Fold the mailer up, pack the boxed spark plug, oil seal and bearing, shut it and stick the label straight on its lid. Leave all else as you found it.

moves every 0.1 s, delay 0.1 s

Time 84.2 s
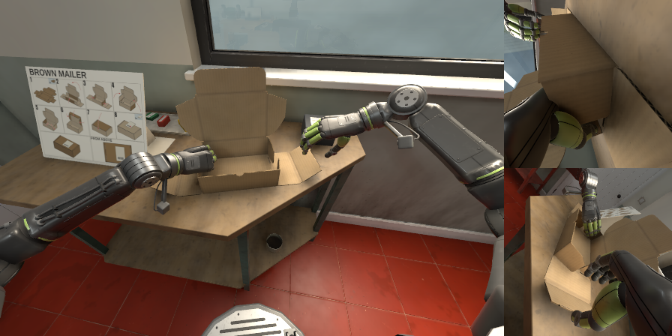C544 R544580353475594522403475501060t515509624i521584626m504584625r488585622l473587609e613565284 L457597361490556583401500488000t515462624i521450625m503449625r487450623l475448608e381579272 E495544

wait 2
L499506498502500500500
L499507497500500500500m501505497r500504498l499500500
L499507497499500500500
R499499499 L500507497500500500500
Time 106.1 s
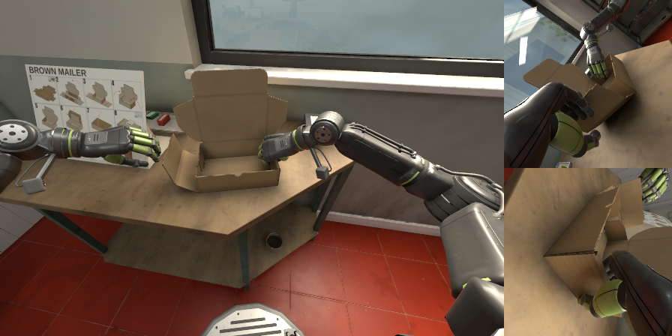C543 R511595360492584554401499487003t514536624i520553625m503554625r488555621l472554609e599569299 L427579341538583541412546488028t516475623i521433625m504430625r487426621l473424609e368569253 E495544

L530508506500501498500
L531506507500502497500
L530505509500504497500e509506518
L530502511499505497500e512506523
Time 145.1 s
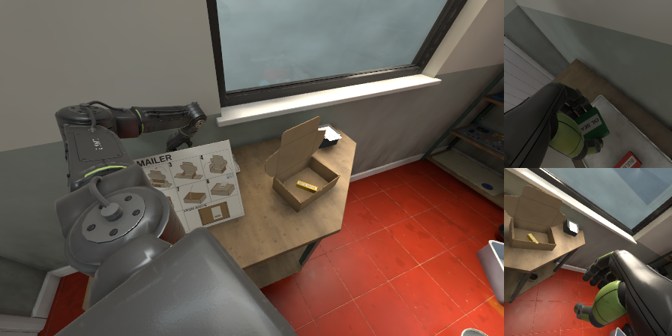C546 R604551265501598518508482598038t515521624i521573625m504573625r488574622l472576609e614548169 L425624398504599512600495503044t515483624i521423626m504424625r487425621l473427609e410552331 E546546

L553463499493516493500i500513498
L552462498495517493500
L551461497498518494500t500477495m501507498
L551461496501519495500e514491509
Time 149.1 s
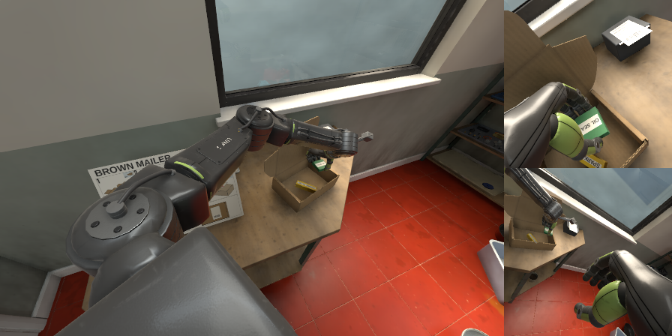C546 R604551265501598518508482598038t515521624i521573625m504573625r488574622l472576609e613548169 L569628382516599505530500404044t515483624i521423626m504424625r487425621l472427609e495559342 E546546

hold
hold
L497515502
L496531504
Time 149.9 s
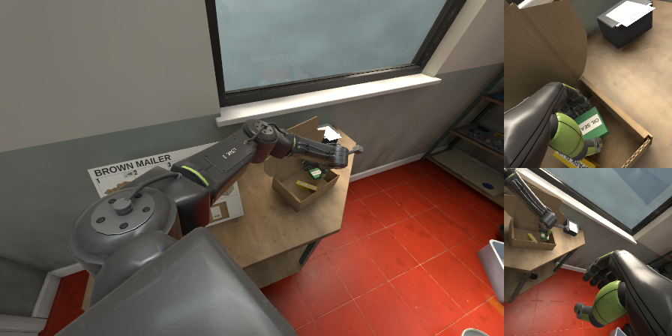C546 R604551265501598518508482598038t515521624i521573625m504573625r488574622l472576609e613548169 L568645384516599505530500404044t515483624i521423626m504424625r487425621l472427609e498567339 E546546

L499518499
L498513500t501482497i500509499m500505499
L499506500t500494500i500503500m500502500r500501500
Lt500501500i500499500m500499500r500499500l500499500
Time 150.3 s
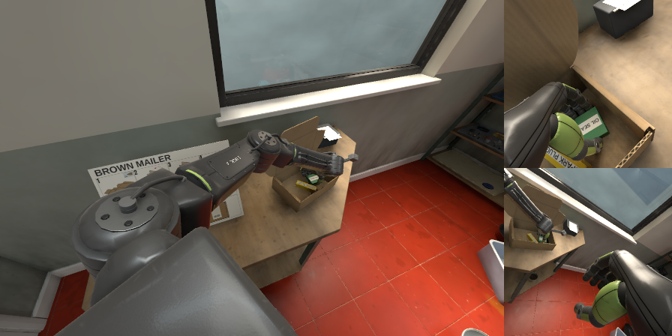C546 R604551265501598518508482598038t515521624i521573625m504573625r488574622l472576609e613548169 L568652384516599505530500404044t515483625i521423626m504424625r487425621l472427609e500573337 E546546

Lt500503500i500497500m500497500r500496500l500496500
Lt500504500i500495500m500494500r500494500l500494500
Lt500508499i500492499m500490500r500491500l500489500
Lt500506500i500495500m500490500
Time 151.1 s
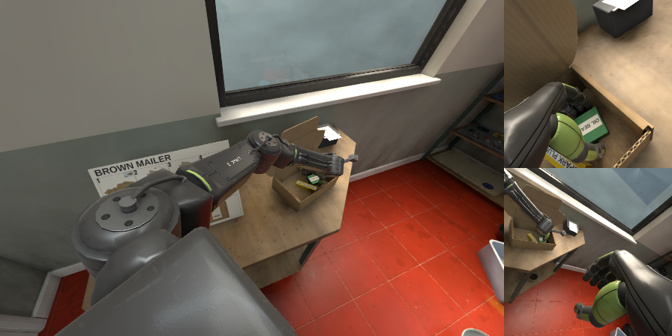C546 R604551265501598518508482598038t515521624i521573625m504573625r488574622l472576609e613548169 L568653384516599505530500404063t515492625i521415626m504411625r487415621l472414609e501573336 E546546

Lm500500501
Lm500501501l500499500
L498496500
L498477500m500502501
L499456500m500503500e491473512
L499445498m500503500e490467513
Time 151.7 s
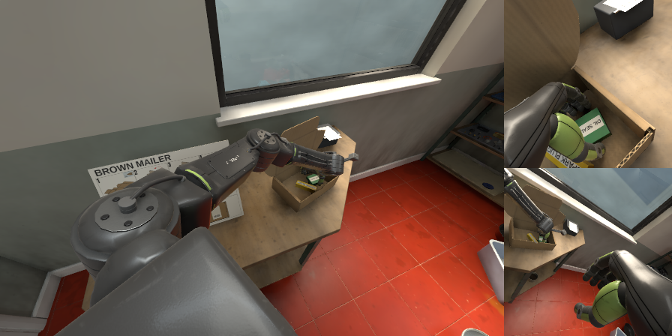C546 R604551265501598518508482598038t515521624i521573625m504573625r488574622l472576609e613548169 L568649384516599505530500404063t515491625i521415626m504412626r487415621l472413609e499571338 E546546

L498443495501500500500t500503500i500496500m500499500r500496500l500499500e490468511
L497442491501499500500m500498500e490469509
L497439487502499499500
L496438483503498499500
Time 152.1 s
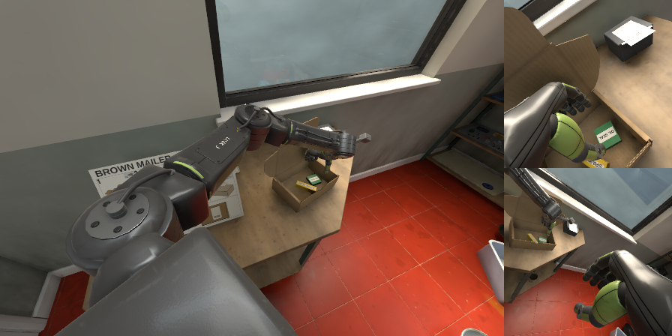C546 R604551264501598518508482598038t515521624i521573625m504573625r488574622l472576609e613548169 L568626382517598507530501405065t515493625i521412626m504413626r487412621l472412609e494557343 E546546

L496437480504498500500e494470502
L495437480504498500500e494468500
L491440483503497499500e494468499
L485447490502496498500
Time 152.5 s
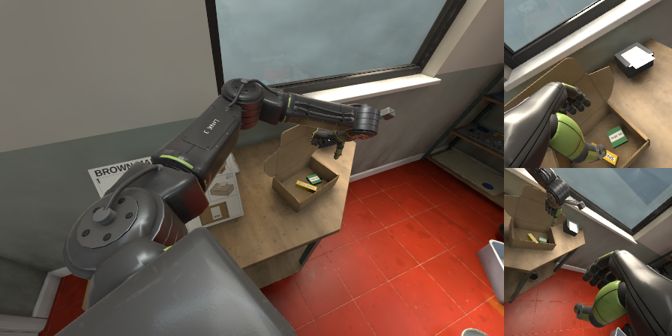C546 R604551265501598518508482598038t515521624i521573625m504573625r488574622l472576609e613548169 L566598374518598513533507406067t515494625i521411626m504412626r487411621l472412609e490543345 E546546

L478456498501495498500
L469466509500493497500
L461476518499491497500
L453485527499489496500
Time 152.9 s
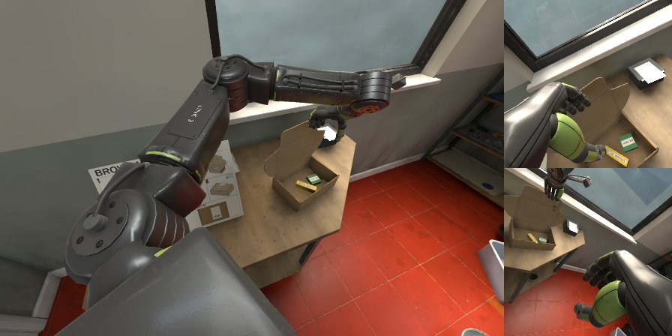C546 R604551265501598518508482598038t515521624i521573625m504573625r488574622l472576609e613548169 L557579374520597517541507409067t515494625i521411626m504412626r487411621l472412609e481534347 E546546

L447492533498488495500e457500506
L444495536497488495500
L444496535497488495500
L444500532497486495500
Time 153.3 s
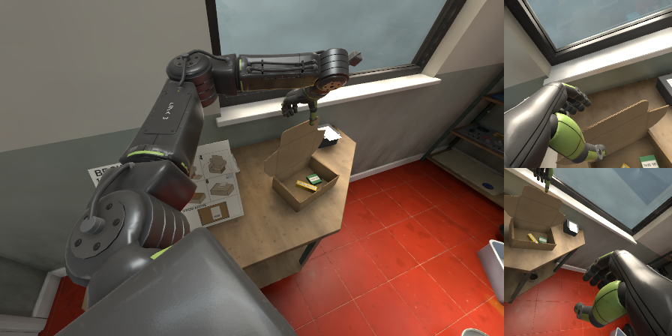C546 R604551265501598518508482598038t515521624i521573625m504573625r488574622l472576609e613548169 L536575387524596517556501417067t515494625i521411626m504412626r487411621l472412609e463534349 E546546

L444504528497485496500e465508498
L444510521496484497500e467507496
L444515514494482497500e469508495
L444522506493481498500
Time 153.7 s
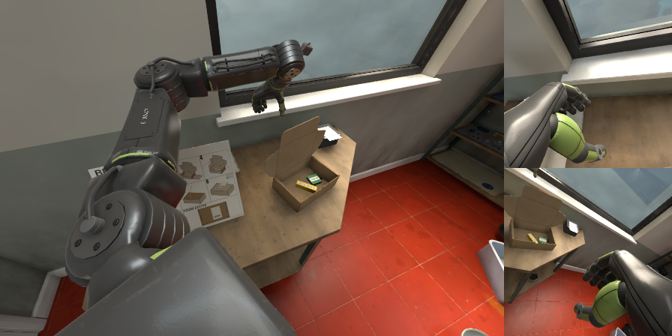C546 R604551265501598518508482598038t515521624i521573625m504573625r488574622l472576609e613548169 L512577399526595518573493432067t515494625i521411626m504412626r487411621l472412609e446538348 E546546

L444527500492480499500
L445531497492479500500
L444532495491478500500
L444533494491478500500
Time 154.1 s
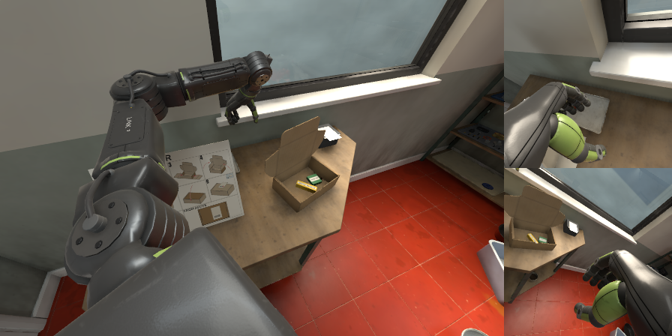C546 R604551265501598518508482598038t515521624i521573625m504573625r488574622l472576609e614548169 L488589401524596514589484458067t515494625i521411626m504412626r487411621l472412609e433544345 E546546

L445533494491478500500
L446532493492478501500
L447530491493478501500
L449528488494478502500
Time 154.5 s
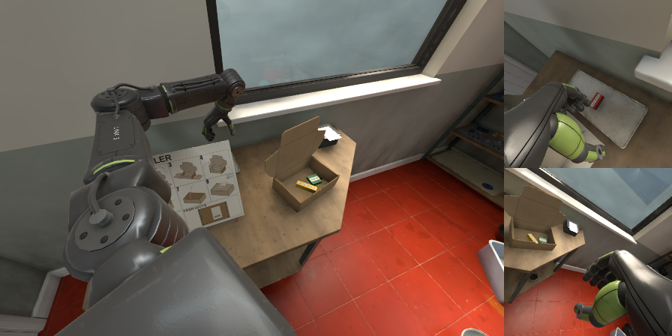C546 R604551265501598518508482598038t515521624i521573625m504573625r488574622l472576609e614548169 L463604398520598509598481492067t515494625i521411626m504412626r487411621l472412609e423549341 E546546

L451525486495479503500
L453523483496479504500
L455522481496479505500
L457520480497479505500
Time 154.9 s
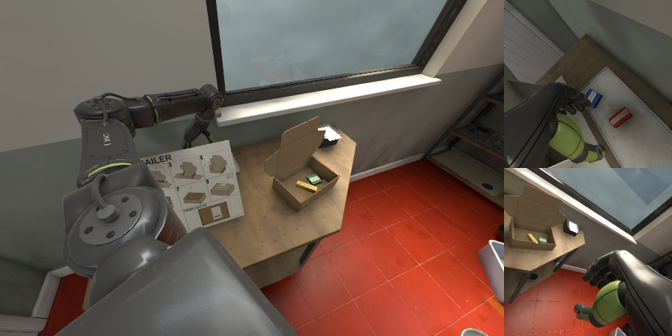C546 R604551265501598518508482598038t515521624i521573625m504573625r488574622l472576609e614548169 L441616393514599507596485525067t515494625i521411626m504412626r487411621l472412609e415551336 E546546

L457520480498479505500
L457520480498479506500
L460518481498481506500
L475510487499488503500
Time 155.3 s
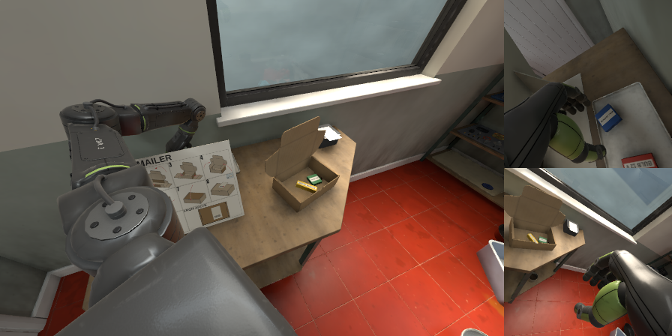C546 R604551265501598518508482598038t515521624i521573625m504573625r488574622l472576609e614548169 L422626385504600506584494555067t515494625i521411626m504412626r487411621l472412609e410552332 E546546

hold
hold
hold
hold
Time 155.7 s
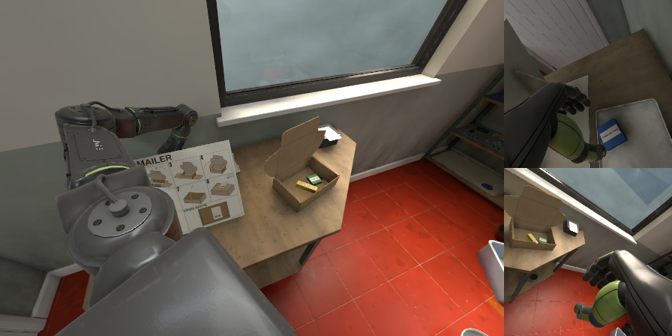C546 R604551265501598518508482598038t515521624i521573625m504573625r488574622l472576609e614548169 L416629382501600505577496563067t515494625i521411626m504412626r487411621l472412609e409552331 E546546

hold
L500499498
L501499497
hold
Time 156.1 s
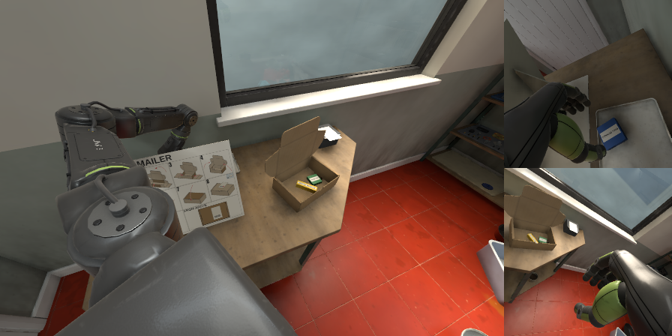C546 R604551265501598518508482598038t515521624i521573625m504573625r488574622l472576609e614548169 L416629382501600505577496563067t515494625i521411626m504412626r487411621l472412609e409552331 E546546

hold
hold
L499510501498502500500t500502500i500499500m500498500r500499500l500499500
L498523502497504500500
L498528503497505500500
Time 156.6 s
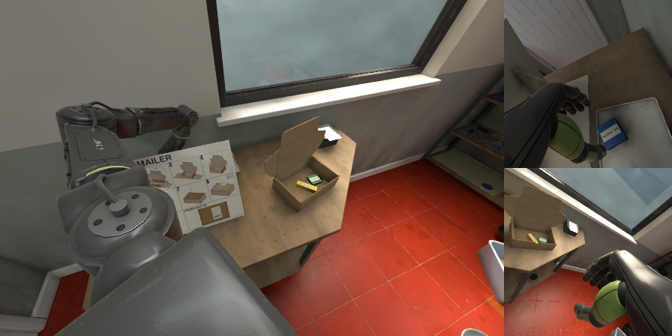C546 R604551265501598518508482598038t515521624i521573625m504573625r488574622l472576609e614548169 L416631382501600504578497562068t515494625i521411626m504412626r487411621l472411609e410553332 E546546

L498526503497505500500l500499500
L499523502498504500500
L499519501499503500500l500498499
L500516500
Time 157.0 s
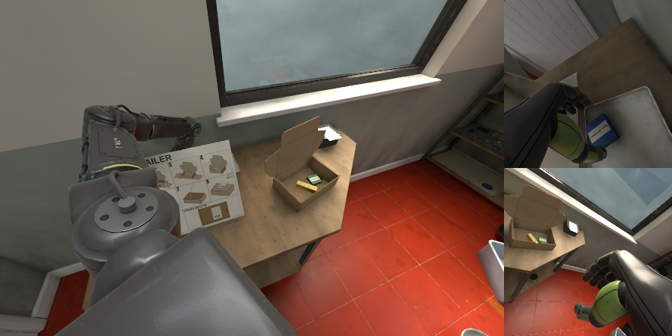C546 R604551265501598518508482598038t515521624i521573625m504573625r488574622l472576609e614548169 L415643383501600499582500557070t515496625i521411626m504410626r487410621l472409609e416556336 E546546

L500514499
L499513499
L500512500
L500507500
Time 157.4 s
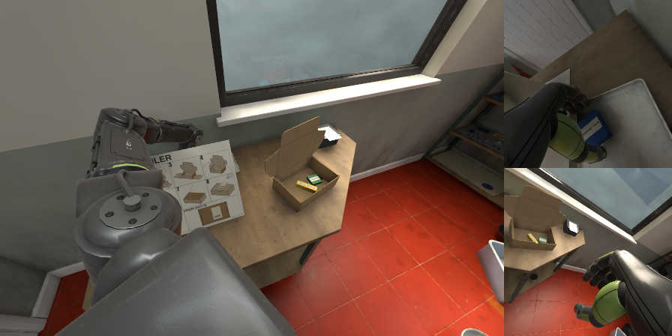C546 R604551265501598518508482598038t515521624i521573625m504573625r488574622l472576609e614548169 L415650383501600499583500556070t515496625i521411626m504410626r487410621l473412609e420558338 E546546

hold
hold
L500498499500500500500t500495500i500504500m500506500r500506500l499503500
Lt500489500i500510500m500512500r500512500l499509500
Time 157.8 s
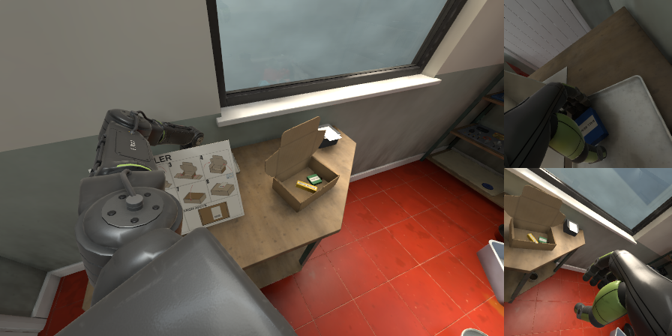C546 R604551265501598518508482598038t515521624i521573625m504573625r488574622l472576609e614548169 L415652384501600499583500556070t515496625i521411626m504410626r487410621l473412609e421559339 E546546

Li500510500r500512500
Lt500490500i500510500m500511500r500511500
Lt500492500i500505500r500505500l500500499
Lt500496499i500504499m500502499r500504500l500504500
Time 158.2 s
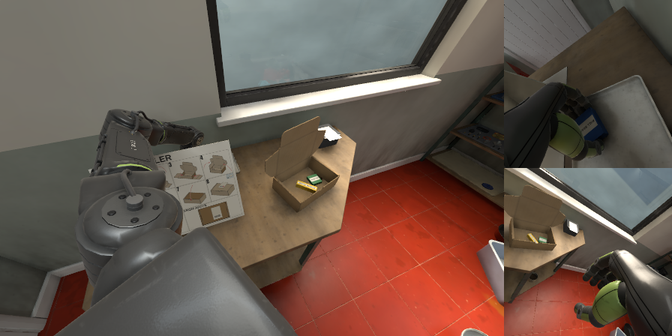C546 R604551265501598518508482598038t515521624i521573625m504573625r488574622l472576609e614548169 L415652384501600498583500556049t515486625i521421626m504423626r487424622l472421609e421560339 E546546

Lt501479496i500511498m500505498
Lt503464490i500519496m500509497
L500496498t504459487i499521495m500511497r501506499
L500487498t503459486i499524494m500514496l500503500
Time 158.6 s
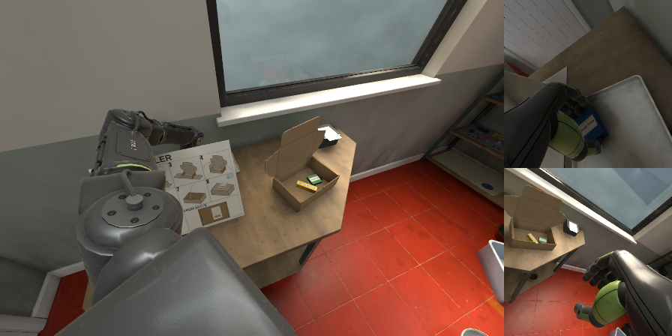C546 R604551265501598518508482598038t515521624i521573625m504573625r488574622l472576609e614548169 L415652384501600498583500556046t516484624i521422625m504423625r487425622l473425610e421560339 E546546

L500476498t503461488i499524495l500504500
L501467496t502464490i500523496m501513497
L502462494t501468491i500520496m501512497r500505499
L502461494t500473494i500517497m501510498r500504499
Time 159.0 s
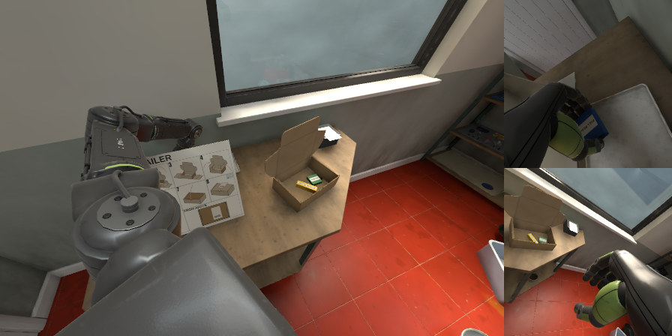C546 R604551265501598518508482598038t515521624i521573625m504573625r488574622l472576609e614548169 L415641383501600499583500556046t516484625i521422626m504424625r488426622l473428610e417556336 E546546

L502463494t499478495i500514497m500508498r500503499
L501476496t499482496i500512498m500507498
Lt498484498i500510499m500506499r500502500
Lt499483498
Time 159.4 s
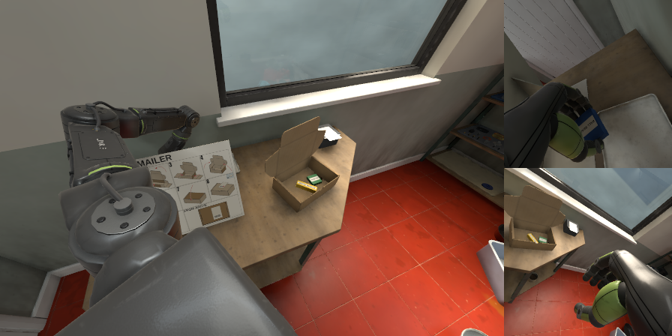C546 R604551265501598518508482598038t515521624i521573625m504573625r488574622l472576609e614548169 L416629381501600499583500556047t516486624i521423625m504424625r487426621l473429610e410553332 E546546

Lt500477496i500512498m500507499
L504496500500502499500t501473495i500513498m500508498r500503499
L522485507503510495500t501474495
L541472514506519491500t501475495
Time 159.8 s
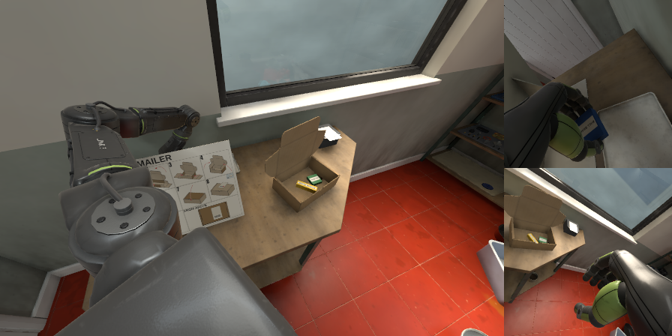C546 R604551265501598518508482598038t515521624i521573625m504573625r488574622l472576609e614548169 L418629382502600499585499553046t515486625i521423626m504425626r487426622l473429610e411553332 E546546

L550466517507524489500t501476495m500507498
L551466517507524489500
L550466516507524490500
L549465513507524491500
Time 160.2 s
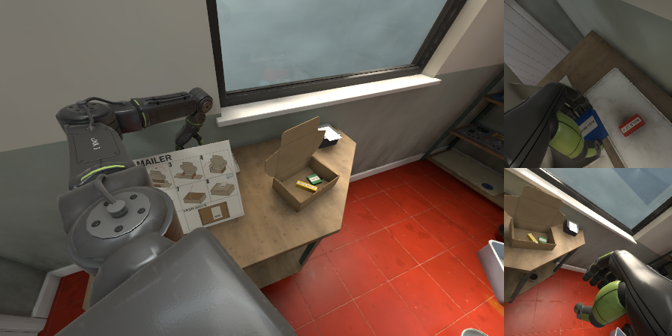C546 R604551265501598518508482598038t515521624i521573625m504573625r488574622l472576609e614548169 L440615390519598505596481520046t515486625i521423626m504424626r487426621l473429610e410551332 E546546

L549463507507523492500
L549461502508523494500
L548459498510523495500
L547458493510522496500
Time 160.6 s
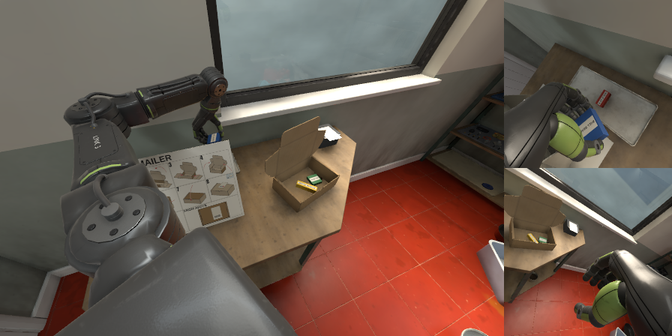C546 R604551265501598518508482598038t515521624i521573625m504573625r488574622l472576609e614548169 L462599393531595507594471483046t515485625i521423626m504424626r487426621l473429610e414550334 E546546

L547457490510522498500
L547458489510522498500
L548462487509522498500
L548469483507521499500t502477496i499512498
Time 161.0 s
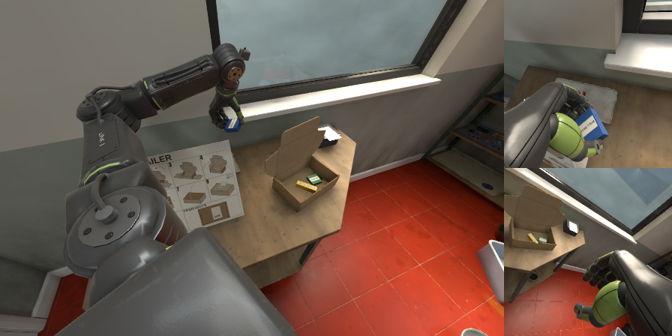C546 R604551265501598518508482598038t515521624i521573625m504573625r488574622l472576609e614548169 L483581390537592510581473449046t515485625i521423626m504424626r487426621l473429610e419549338 E546546

Re499500500 L549477479506521501500e522485511
L551484475505521502500e524483511
L552491470503520503500e528487512
L552499466502519504500t501476495i500513498
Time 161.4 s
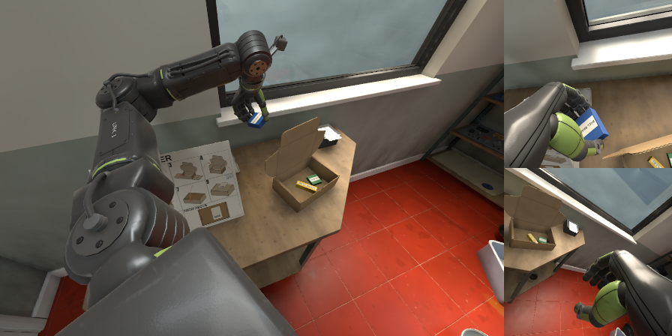C546 R604551265501598518508482598038t515521624i521573625m504573625r488574622l472576609e614548169 L504572380537593506561480424047t515485625i520423626m504425626r487426621l473429610e428543343 E546546

L553502465501520504500
L552505465500519504500
L548509469500516505500
L541514474500513506500e541497506
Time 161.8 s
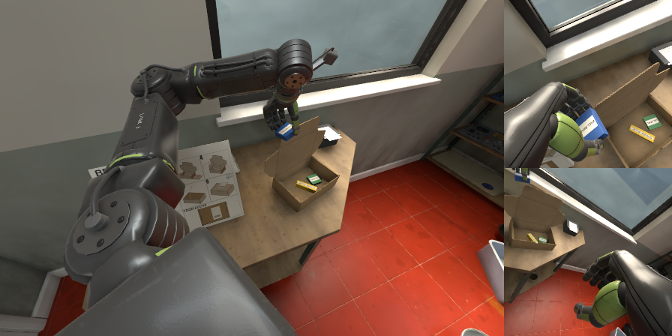C546 R604551265501598518508482598038t515521624i521573625m504573625r488574622l472576609e613548169 L527574365531595497539484409046t515485625i521423626m504425626r487426621l473429610e445541348 E546546

L533521481500509507500e539498503
L526528489499504508500
L517537497498499508500
L510542504498495509500
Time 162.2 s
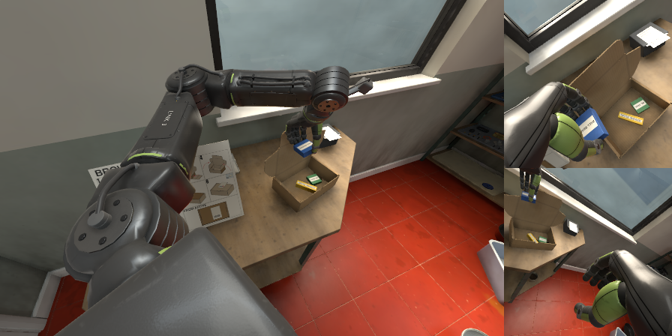C546 R604551265501598518508482598038t515521624i521573625m504573625r488574622l472576609e613548169 L541585359519598493530487406046t515485625i521423626m504425626r487426621l473429610e462541350 E546546

L505546508499492510500
L503548510499491511500e530517497
L503549510499490511500e530517496
L503548510499490510500
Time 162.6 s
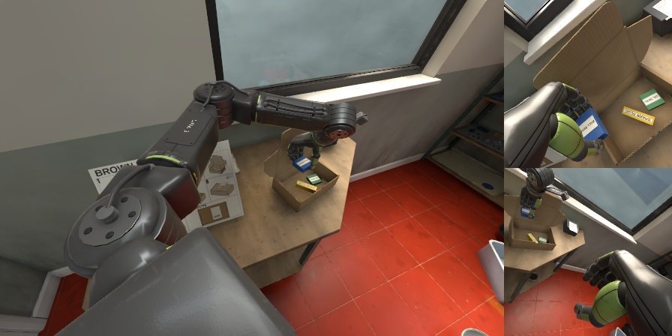C546 R604551265501598518508482598038t515521624i521573625m504573625r488574622l472576609e613548169 L543607362504600492543491410046t515485625i521423626m504425626r487426621l473429610e474548349 E546546

L503549510499491510500
L503546509499492510500
L501527506499495506500
L500508502
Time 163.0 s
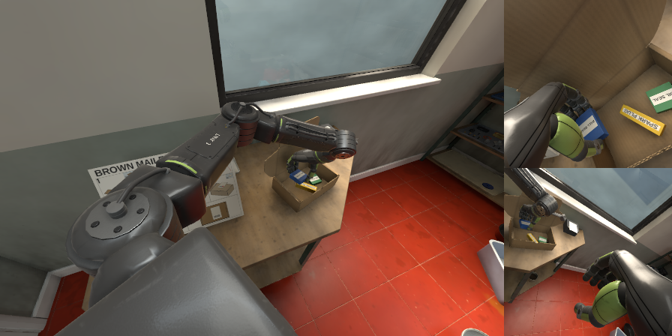C546 R604551265501598518508482598038t515521624i521573625m504573625r488574622l472576609e613548169 L544627366490599489555497417046t515485625i521423626m504425626r487426621l473429610e487558346 E546546

hold
hold
hold
Lt500476495
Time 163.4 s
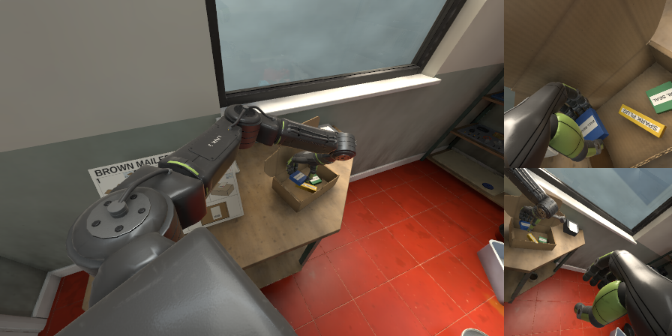C546 R604551264501598518508482598038t515521624i521573625m504573625r488574622l472576609e613548169 L544628367490599489556497417046t515485625i521423626m504425626r487426621l473429610e489560345 E546546

hold
L499498501
hold
hold
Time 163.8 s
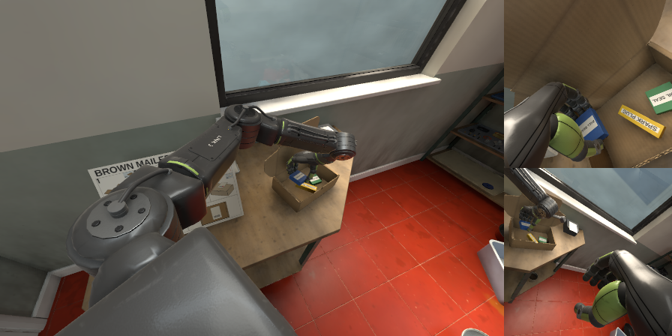C546 R604551265501598518508482598038t515521624i521573625m504573625r488574622l472576609e613548169 L544628367490599489556497417046t515485625i521423626m504424626r487426621l473429610e489560345 E546546

hold
L497515501
L497532503
L497538502e508518494
L498535501e509517493
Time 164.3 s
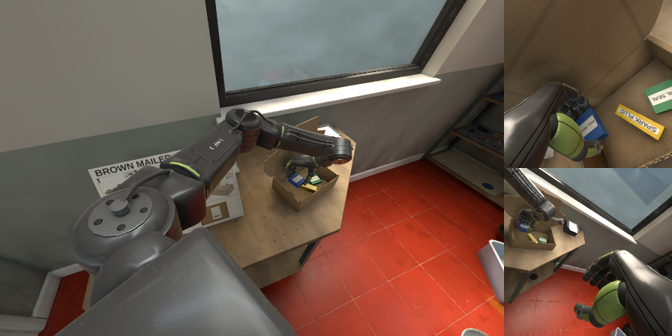C546 R604551265501598518508482598038t515521624i521573625m504573625r488574622l472576609e613548169 L544635368490599489556496417046t515485625i521423626m504424626r487426621l473429610e490563344 E546546

L499530499e508516493
L499524499e507514494
L498517500
L498513500t499482497i500510499m501506499r500502500
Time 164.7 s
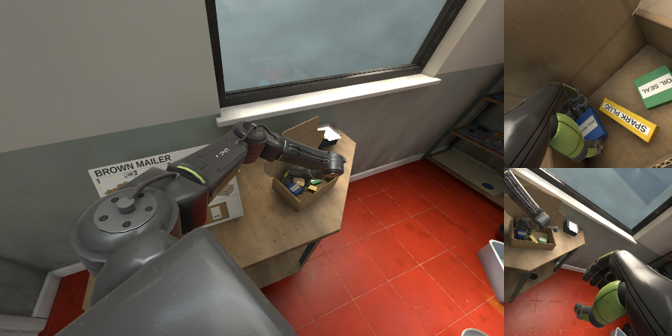C546 R604551265501598518508482598038t515521624i521573625m504573625r488574622l472576609e613548169 L543649368490599489556497417046t515485625i521423626m504424626r487426621l473429610e492570342 E546546

L499506500t500494500i500503500m500502500r500501500
Lt500501500i500499500m500499500r500499500l500499500
Lt500503500i500497500m500497500r500497500l500496500
Lt500504500i500495500m500495500r500494500l500494500
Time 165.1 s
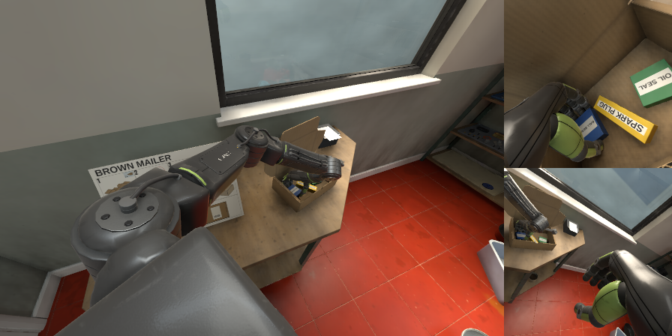C546 R604551265501598518508482598038t515521624i521573625m504573625r488574622l472576609e613548169 L543652368490599489556497417049t515487625i521422626m504424626r487426622l473428610e493572341 E546546

Lt500508499i500491499m500490499r500489500l500485500
Lt500505500i500493500
Lt500502500i500496500m500495500r501494500
Lm500499500l500497499
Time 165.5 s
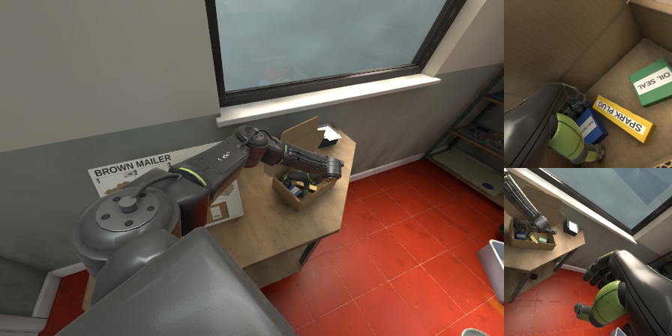C546 R604551265501598518508482598038t515521624i521573625m504573625r488574622l472576609e613548169 L543652368490599489556497417064t515493624i521414625m504415625r487416622l472414610e493572341 E546546

Li500501500
Lt500499500
hold
hold
L499478500
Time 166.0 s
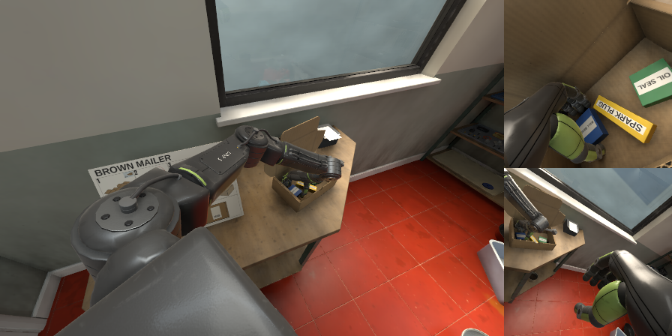C546 R604551265501598518508482598038t515521624i521573625m504573625r488574622l472576609e613548169 L543652368490599489556497417063t515493625i521414626m504414625r488414622l472411609e493572341 E546546

L499456499
L500446499e493473509
L501449496e496473507
L508453487e505477502
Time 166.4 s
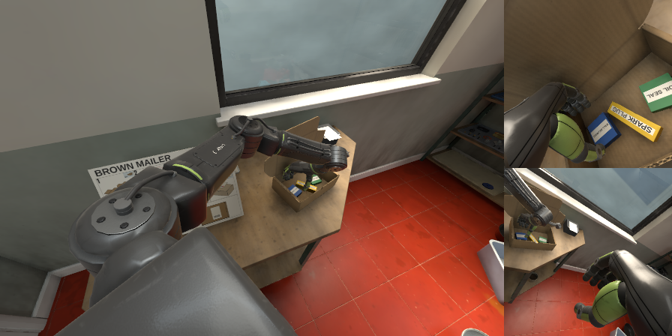C546 R604551265501598518508482598038t515521624i521573625m504573625r488574622l472576609e613548169 L544638368490599490556497417063t515493625i521414626m504414625r488414622l472411609e490565344 E546546

L512461480e511484498
L510475485e511490497
hold
hold
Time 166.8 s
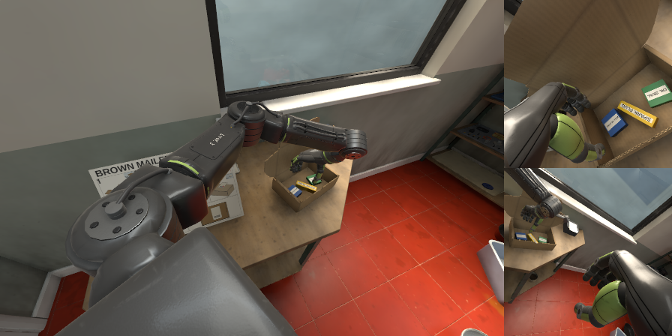C546 R604551265501598518508482598038t515521624i521573625m504573625r488574622l472576609e613549169 L548622362490599490556497417063t515492625i521414626m504414625r488414622l472411609e492557344 E546546

hold
hold
hold
hold
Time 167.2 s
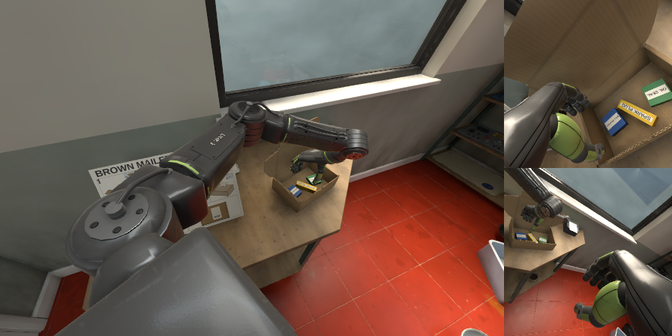C546 R604551265501598518508482598038t515521624i521573625m504573625r488574622l472576609e613549169 L548622362490599489556497417063t515492625i521414626m504414625r488414622l472411609e492557344 E546546

hold
L498499500
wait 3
L499499499
L499498497498502500500
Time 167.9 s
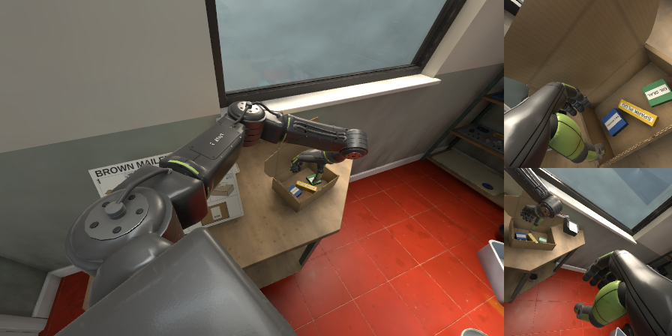C546 R604551265501598518508482598038t515521624i521573625m504573625r488574622l472576609e613549169 L548622362490599489556497417063t515492625i521414626m504414625r488414622l472411609e492557344 E546546

L500497495495506499500
L501495493491510497500
L501492489487514495500
L501488487485518494500
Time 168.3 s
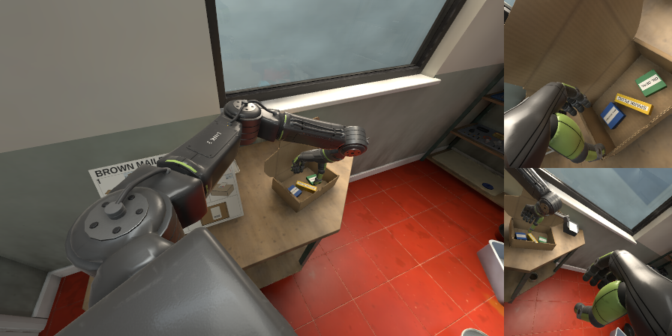C546 R604551265501598518508482598038t515521624i521573625m504573625r488574622l472576609e613549169 L548621359491598480546487412063t515492625i521414626m504414625r488414622l472411609e489557345 E546546

L501483485484522492500e478501507
L501477484485527490500e475502507
L500472484486530487500e470498507
L499465483488533485500e469496506
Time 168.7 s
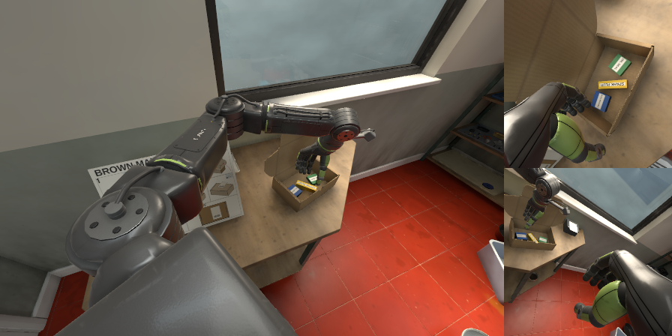C546 R604551265501598518508482598038t515521624i521573625m504573625r488574622l472576609e613548169 L549612352492592462509462408063t515492625i521414626m504414625r488414622l472411609e480556348 E546546

L496460483492536483500e466498505
L493456484496537482500e466499503
L489453486501537481500
L487452487505536480500
